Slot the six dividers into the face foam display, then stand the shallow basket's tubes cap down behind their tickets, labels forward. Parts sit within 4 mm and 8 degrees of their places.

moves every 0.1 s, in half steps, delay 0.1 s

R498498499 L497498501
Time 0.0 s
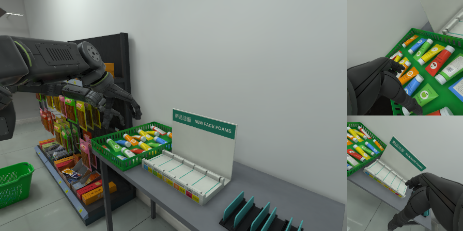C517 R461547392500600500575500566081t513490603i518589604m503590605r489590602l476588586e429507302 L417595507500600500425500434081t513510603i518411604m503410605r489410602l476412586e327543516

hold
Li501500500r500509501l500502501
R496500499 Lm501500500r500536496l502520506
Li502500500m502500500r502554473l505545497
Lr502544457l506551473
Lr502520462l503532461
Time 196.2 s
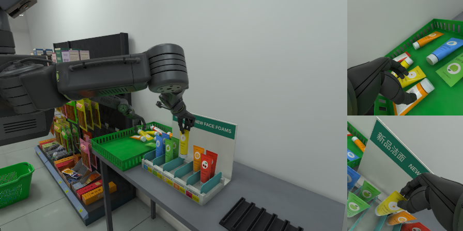C517 R514580452503600503569495572003t513529604i520545605m505545606r492535548l482534543e497508363 L445615547510599490431500427043t512489605i520433606m505432606r492466555l482467550e365539501

hold
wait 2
L496496495
hold
hold
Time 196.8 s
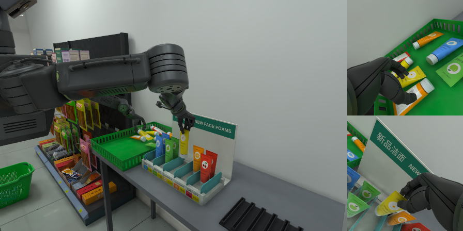C517 R515580452503600503569495572003t513529604i520545605m505545606r492535548l482534543e497508363 L445615547510599490431500427043t512489605i520433606m505432606r492466555l482467550e365539501

L497498498
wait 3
L495498497 B500500499
R494498501500498500500 L491498496 B501501497
R493498503 L485498497 B502502495
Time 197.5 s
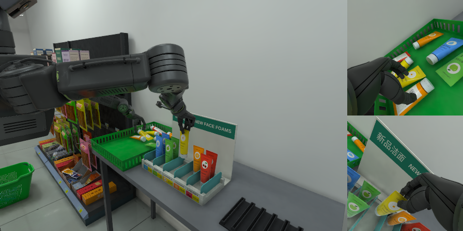C517 R515580452503600503569495572003t513529604i520545605m505545606r492535548l482534543e497508363 L445615547510599490431500427043t512489605i520433606m505432606r492466555l482467550e365539502

R491498506500496500500 L480498498500498500500 B503503494
R489500509500496500500 L475498497500496500500 B503504492
R488498511500494500500 L471498497500494500500 B503505490
R485498511500494500500 L466498496500494500500 B504505488
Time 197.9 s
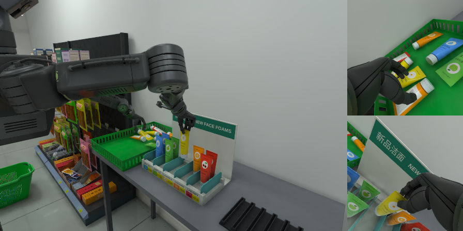C517 R515580452503600503569495572003t513529604i520545605m505545606r492535548l482534543e497508363 L446615547510599490431500428043t512489605i520433606m505432606r492466555l482467550e364539504

R482498512500494500500 L462498495500494500500 B505506486
R481500516500492500500 L456498496500492500500 B506506484
R480500518500492500500 L453500497500492500500 B506507483
R479498520500492500500e498496520 L449500496500490500500 B507508482
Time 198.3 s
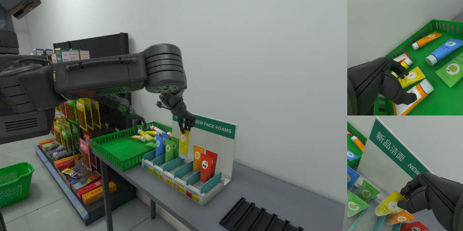C517 R515580452503600503569495572003t513529604i520545605m505545606r492535548l482534543e495508363 L446615547510599490431500428043t512489605i520433606m505432606r492466555l482467550e363537509

R476498520501490498500e498494520 L446498494500490500500 B507508481
R474498521501490498500 L440498495498490499500 B507508480
R474498521500490500500 L439498494500490500500 B508509479
R474498521500488500500 L437498495500490500500 B508510478
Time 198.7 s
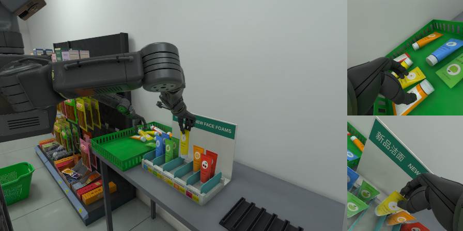C517 R515580452504600503569495572003t513529604i520545605m505545606r492535548l482534543e494508363 L446615547510599490431500428043t512489605i520433606m505432606r492466555l482467550e361536516

R474498523500488500500 L437500495500490500500e449490506 B508510477
R473500525500488500500 L435500496500488500500 B508510476
R473498525502488501500 L433498495500488500500 B509510476
R473498525502488501500 L433498495499488502500 B509510476
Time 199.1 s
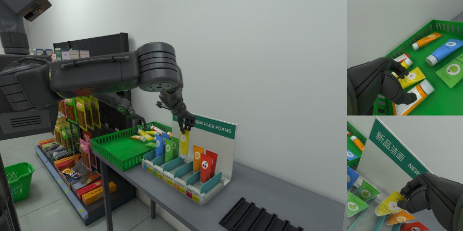C517 R515580452504600503570495572003t513529604i520545605m505545606r492535548l482534543e492508363 L446615547510599491430501428043t512489605i520433606m505432606r492466555l482467550e360535524

R473498525500488500500 L433498495499488502500 B509510476
R471498524500488500500 L433498495500488500500 B509510476
R471498524500488500500 L433498495500488500500 B509510477
R471498524500488500500e500496522 L433500495500488500500 B508510477
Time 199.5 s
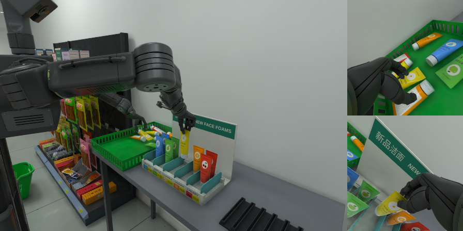C517 R515580452503600503570495572003t513529604i520545605m505545606r492535548l482534543e490508364 L447615547510599491430500428043t512489605i520433606m505432606r492466555l482467550e360534531

R474498523500488500500e500496524 L436498494500488500500 B508510477
R474498523500488500500e500494522 L437498495500490500500 B508509478
R475498522502490501500e501500520 L440498495498490499500 B508509479
R476500520502490501500e501500520 L445500496499490502500 B507508480
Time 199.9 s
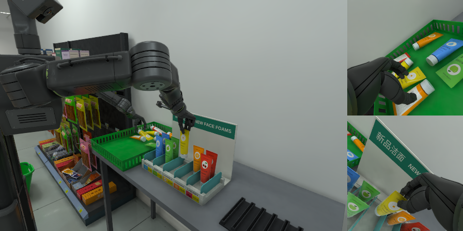C517 R515580452503600503569496572003t513529604i520545605m505545606r492535548l482534543e488507365 L446615548510599491431501428043t512489605i520433606m505432606r492466555l482467550e360533538

R477500518501490498500 L446500494499490502500 B507508481
R479498517501490498500 L449498496500492500500 B507507482
R480498515500492500500t500515495i498494498m499492496r500501499l500501499 L452498496500492500500 B506507483
R483498515500492500500 L456498496500492500500 B505507485
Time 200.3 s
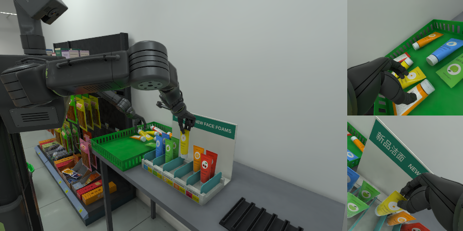C517 R515580452504600503569495572003t513529604i520545605m505545606r492535548l482534543e487507365 L446615548510599490431500428043t512489605i520433606m505432606r492466555l482467550e361532542

R484498513500494500500 L460498494500494500500 B505506487
R485498511500494500500 L465498498500494500500 B504505489
R487500508m500491495r499501500 L471498497500494500500 B503504490
R489498505500496500500 L476498496 B503503492
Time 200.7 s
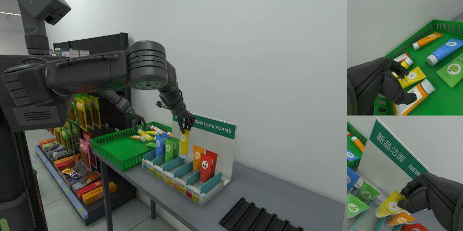C517 R515580453503600503569495572003t512530605i519545605m504545606r492535547l482535542e486507365 L446615548510599490431500428043t512489605i520433606m505432606r492466555l482467550e362530546

R491498503 L481498496 B503502494
R493498503 L487498498500498500500 B502502496
R496500502500498500500 L491498499 B501501497
R496498499
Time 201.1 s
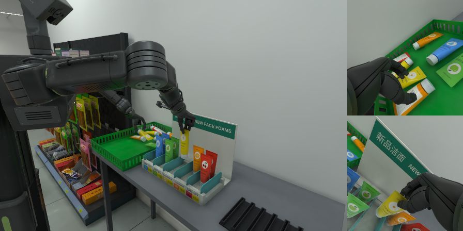C517 R515580453503600503570496572003t512529605i519545605m505544606r491536547l482535542e485507366 L446615548510599490431500428043t512489605i520433606m505432606r492466555l482467550e363529547

hold
L498498496
hold
hold
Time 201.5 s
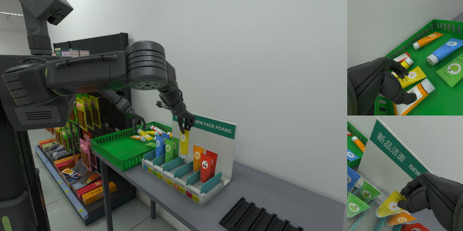C517 R515580453503600503569496572003t512529605i519545605m505544606r491536547l482535542e485507366 L445615548510599490431500428043t512489605i520433606m505432606r492466555l482467550e363529547

hold
R500504500 L498510496
R500508500500498500500 L499524494
R503518502 L497540493
R505526506500496500500 L499548494502500501500
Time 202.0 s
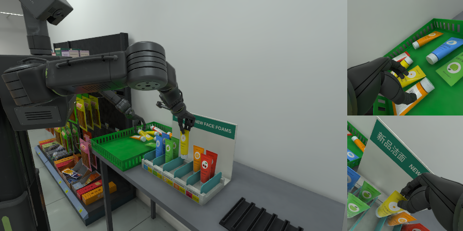C517 R515580453503600503569496572003t512529605i519545605m505544606r491536547l482535542e486507366 L445617547510599490431500428043t512489605i520433606m505432606r492466555l482467550e363530547

R507532507500496500500 L498550496
R507534507500494500500 L499546497
R505536506 L498540496
R502538504 L498532496
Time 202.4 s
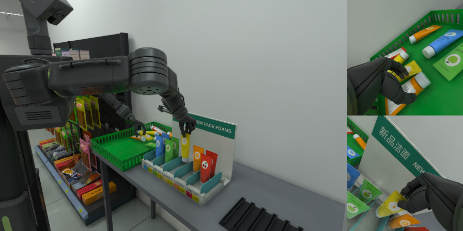C517 R516586455503600503567496574003t512529605i519545605m505544606r491536547l482535542e486511368 L445625547510599490431500428043t512489605i520433606m505432606r492466555l482467550e367534547

R499538502 L498520496
R498536499
R499532497 L498502499
R499526497
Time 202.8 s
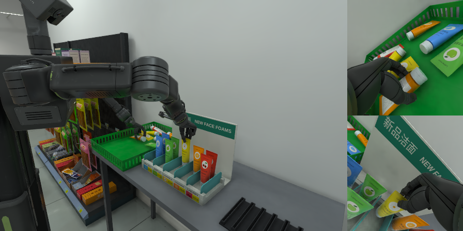C517 R517593455503600503566496575003t512529605i519545605m505544606r491536547l482535542e487516370 L445630547510599490431500428043t512489605i520433606m505432606r492466555l482467550e369536547

R498518499e500508507
R498510499 Lm501500500
hold
hold
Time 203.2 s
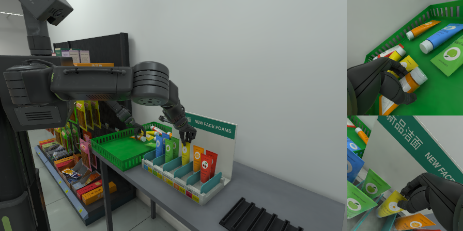C517 R517596456503600503566496575003t512529605i519545605m505544605r491536547l482535542e487518371 L445630547510599490431500428043t512489605i520433606m505432606r492466555l482467550e369537547

hold
hold
Lm499500500
L501498498
hold
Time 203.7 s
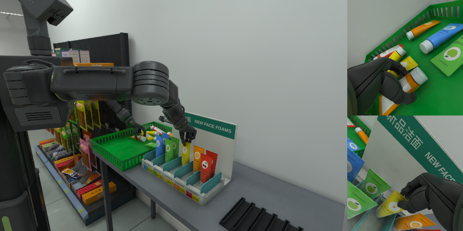C517 R517596456503600503566496575003t512529605i519545605m505544605r491536547l482535542e487518371 L445630547510599490431500428043t512489605i520433606m505432606r492466555l482467550e369537547

L501498498
Rm500492496
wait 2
R498500496t500508498i499496499m500496498 L499500497t500495500i500505500m500505500
Rt499500500i500500501m499500500
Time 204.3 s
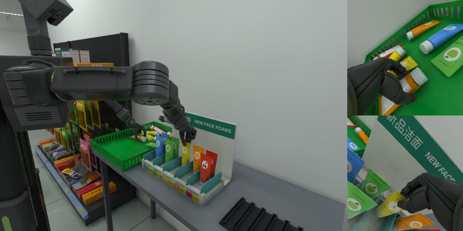C517 R517596456503600503566496575003t512529605i519545605m505544606r491536547l482535542e487518371 L446630547510599490431500428043t512489605i520433606m505433606r492466555l482467550e369537547

R496500495t500499500i500501500m500501500 L499500497t500495500i500505500m500505500
R495500494t500499500i500502500m500502500 Lt500500499i500506500
R495500494t500498500i500502499m500502500 Lt500495499i500503499m500503499
R495500494t500498500i500503500m500503500 Lt501486498i499505499m500506498r500500498l500500499
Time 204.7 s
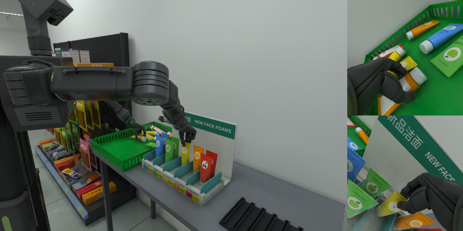C517 R516597455503600503566496575007t512527605i519547606m505547606r491536547l482535542e487518371 L446630547510599490431500428036t512487604i520439606m505437606r492466555l482467550e369537547

Rt500497500i500504500m499503500 Lt502478495i499508498m500509497l501500498
Rt500499500i500504500m500505500r500500501l500499501 Lt502478495i499509498m500509497r500500497
Rt501501500r500500503l501498502 Lt502478495i499511498m500511497l501500498
Rr500498505l501498504 Lr500500498l500500498
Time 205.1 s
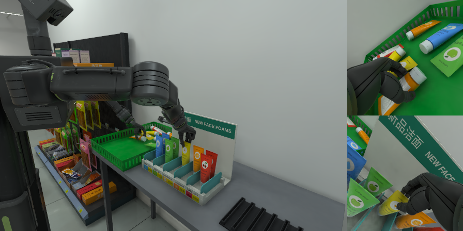C517 R516597455503600503566496575014t512525605i519551606m505551606r491536548l481535543e487518370 L446630547510599490431500428033t513484604i520438605m505438605r492466553l483467548e369537547

Rr500499503l500499503 Lr500500498l500500498
Rl500500502 Lr500500498l500500498
Rr500500502l500500501
R498490496t500496500i501504500m500504500l501500501 L499490497r500500498l500499498
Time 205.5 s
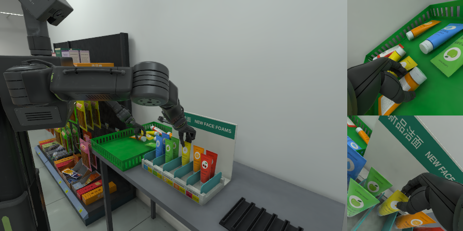C517 R516597455503600503566496575014t513526605i519552606m505553606r491535551l482533546e487518370 L446630547510599490431500428033t513484604i520439605m505438605r492467551l482467545e369537547

R496476495t500491500i501510500m500509500l500500501 L499472497
R490456493503496499500r500500502l500500501 L498446499
R482436490503492499500l500500501 L497420498r500499499l500499499
R472432491503482499500l501500501e493446478 L497400493501502498500
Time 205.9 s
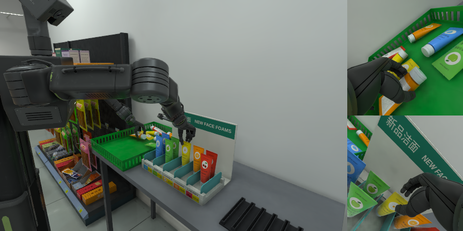C517 R515592454503600503565495575030t513519605i520561606m505561606r491535554l482533548e487516369 L446625547510599491431500428033t513484604i520439605m505438605r492467549l482466544e368535547

R463446494502470501500l501500501e494454481 L499390487505506496500
R455464498502460501500r500499501l500500501e494460488 L500404476512514494500
R453478501502456501500l500500502e496476492 L502434462518522488500r500499499l500499499
R452482503503454502500e497488491 L501464452525530485500
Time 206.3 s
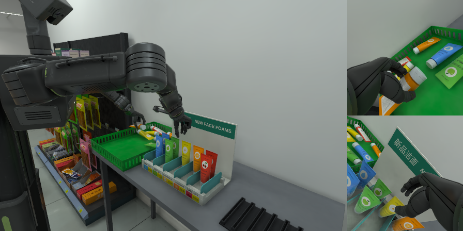C517 R509583454502600505551494586032t513517605i520562606m505561606r491534555l482533549e486508365 L446608545512599494428505431033t513484604i520439605m505438605r492466548l482465543e360528547

R452482503503454502500e497490491 L500482447527532482500
R452482503504454501500 L499490446528534481500
R452482503504454501500 L499492446528534481500
R451482505504454501500 L499494446527534482500
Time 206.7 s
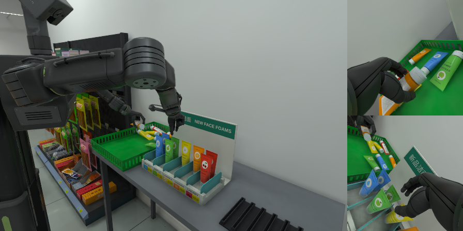C517 R501580455500600507526493596032t513517605i520562606m505561606r491534555l482533550e485506363 L446604537522597507417523449033t513484604i520439605m505438605r492465547l482465542e358527547

R452482506504454501500 L500494447527534482500
R452484503504454501500 L500494447527534482500
R453482501504454501500 L500494447528534481500
R452482503503454502500 L500494447528534481500
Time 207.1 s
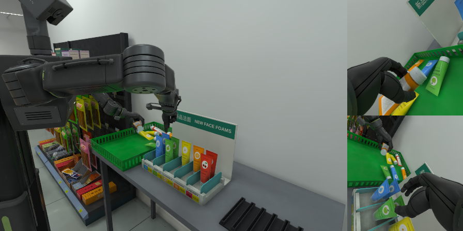C517 R493577456498600509499491600032t513517605i520562606m505561606r491534555l482533550e485509360 L447603528535592517412539471033t513484604i520439605m505438605r492465547l482465542e358529546

R452482503503454502500 L500494447528534481500
R452482503503454502500e503526507 L499494448527534482500
R452482503504454501500 L499496448527534482500e514514500
R452482503504454501500 L499494448527534482500
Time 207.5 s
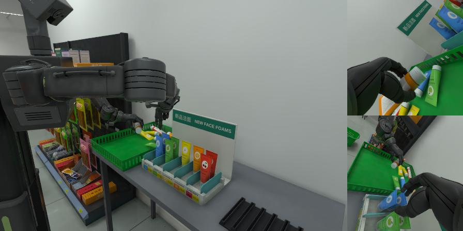C517 R485575457494599509472489595032t513517605i520562606m505561606r491534555l482533550e486515360 L448602520549584524414551497033t513484604i520439605m505438605r492465547l482465542e359532546

R451482505504454501500 L499494448528534481500
R453484504504454501500 L498496450528534481500
R453484504503454502500 L498496450530534482500
R453482504502454501500 L500494451529534483500
